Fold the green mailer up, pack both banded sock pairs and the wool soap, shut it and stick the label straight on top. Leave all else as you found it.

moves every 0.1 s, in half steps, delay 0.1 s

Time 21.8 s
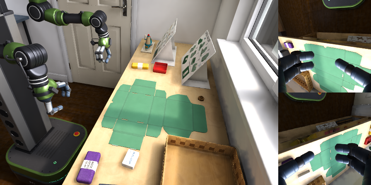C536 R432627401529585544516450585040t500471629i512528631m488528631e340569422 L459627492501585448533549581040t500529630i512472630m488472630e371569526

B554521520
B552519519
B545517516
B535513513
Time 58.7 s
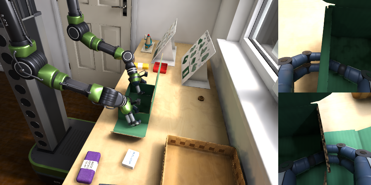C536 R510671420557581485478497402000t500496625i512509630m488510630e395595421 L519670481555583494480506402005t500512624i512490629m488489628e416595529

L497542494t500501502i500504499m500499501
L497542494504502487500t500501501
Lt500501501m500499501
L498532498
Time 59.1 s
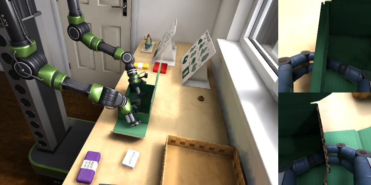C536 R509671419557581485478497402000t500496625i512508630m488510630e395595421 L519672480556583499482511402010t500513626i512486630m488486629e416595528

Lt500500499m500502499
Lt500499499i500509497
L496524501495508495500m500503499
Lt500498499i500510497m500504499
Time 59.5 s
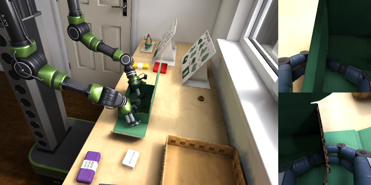C536 R509671420557581485478497402000t500496625i512509630m488510630e394595421 L519673480558582501483513402010t500513626i512486631m488485629e416595529

hold
R502502500500500500500 L502502500500500500500
hold
hold
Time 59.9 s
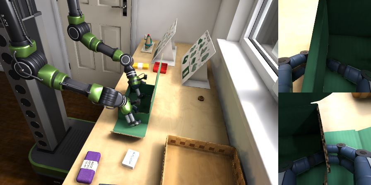C536 R509671420557581485478497402000t500496625i512509630m488510631e394595421 L519673481557582503484515402008t500511625i512487630m488487629e416595529

Lt500498500i500510497m500504499
Lm500504499
hold
R496512503502500500500 L496512499496508499500t500501501i500508497m500502499
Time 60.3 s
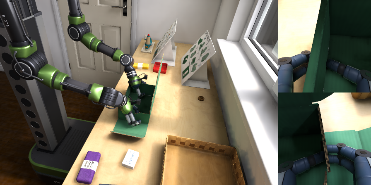C536 R510671419557581485478497402000t500496626i512509630m488510631e394595421 L519672480558582503485514402006t500511626i512488631m488487629e416595529

R492522503 L492524499491514495500t500503502i500506498m500501500
R492526503504500501500 L490528499489516495500t500504502m500500501
Lt500504502i500506498m500500501
R492526503 Lt500502501
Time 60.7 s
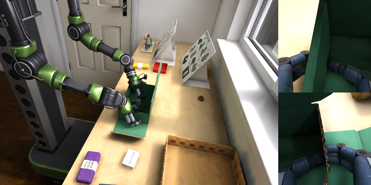C536 R510671419557581485478497402000t500496626i512509630m488510631e394595421 L519672480559581500482513402010t500513627i512485632m488486629e416595529

Lt500501500i500509497m500503500
Lt500499500i500510497m500504500
Lt500498499i500511496m500505499
L491524505497510496500t500493496i500515493m500509497
L491520505501510496500t500488491i500520490m500513494
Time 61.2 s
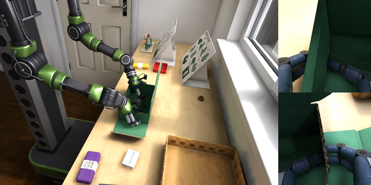C536 R510671419557581485478498402000t500496625i512509630m488509630e395595421 L519673480559581500482513402010t500513626i512485632m488485629e416595529

L491518507505510495500t500489492m500513494
L491514505505510495500i500519490m500513494
L491514505503510495500t500492495m500511495
L490516503501510494500
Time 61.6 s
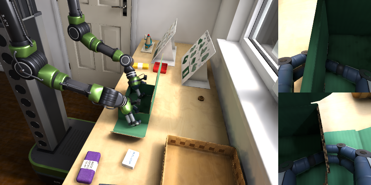C536 R510671419557581485478498402000t500496625i512509630m488510630e395595421 L519673481560580504481518403003t500508623i512488631m488489628e416595528

L490520503497508492500
L490524503497508490500
hold
hold
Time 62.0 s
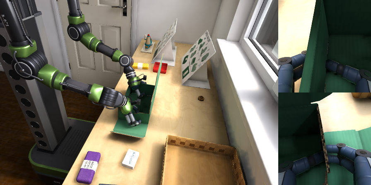C536 R510671419557581485478498402000t500496625i512509630m488510630e395595421 L520673481562579504480520404003t500508624i512488631m488489628e416595529

hold
L492520503501504504500
L496514503504502514500
L496512503503500524500
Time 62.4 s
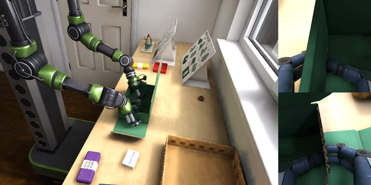C536 R510671419557581485478498402000t500496625i512509630m488510630e395595421 L519673481559580505480521404002t500508624i512488631m488490628e416595528

L496508503504498532500
L494508503504496540500
L492508503504496542500
L490508503502494544500
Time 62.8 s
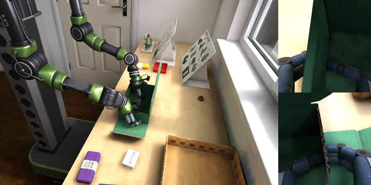C536 R510671419557581485478498402000t500496625i512509630m488510630e395595421 L519673481543590508479518404003t500509624i512488630m488489629e423595525

L488508504500494542500i500517492m500511493
L490506503495496539500
L491506505490498532500
L493506505485502524500t500490494i500516494m500511492
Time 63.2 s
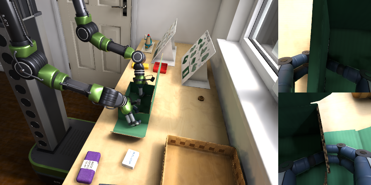C536 R510671419557581485478498402000t500496625i512509630m488510630e394595421 L518673481522597507480512403003t500509624i512489629m488490629e431593523

L492508503482502515500
L494508503485502508500
L494508503
Lt500488492i500514494
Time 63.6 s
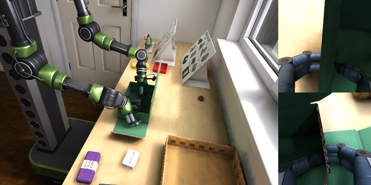C536 R510671419557581485478498402000t500496625i512509630m488510630e395595421 L517673481517598498479502402003t500510625i512490630m488490629e433593524

hold
L494508503501502504500
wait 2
L496510503498504488500
L500512502496504474500
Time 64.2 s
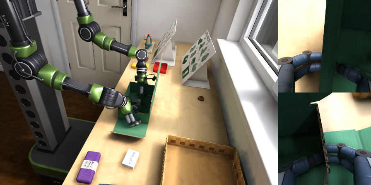C536 R510671419557581485478498402000t500496625i512509630m488510630e395595421 L517673481517599499479502402003t500510625i512490630m488490629e433593523

L504514501495504466500
L508518501496504468500
L514522500494504471500
L518526499494504471500t500489493i500517491m500510495
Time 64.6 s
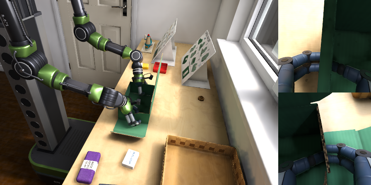C536 R510671419557581485478498402000t500496625i512509630m488510630e395595421 L518673481534594496479504402003t500510625i512489631m488489628e426594525

L522530497494504469500
L524530497493504467500
L520528497494504471500
L518530499496504474500
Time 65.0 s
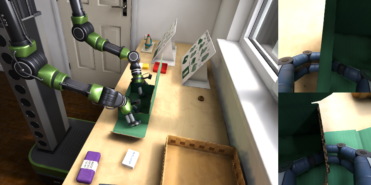C536 R510671419557581485478498402000t500496626i512509630m488510630e395595421 L520673480544590494480504402003t500510625i512490631m488490628e423595526

L516530500497506476500
hold
hold
hold
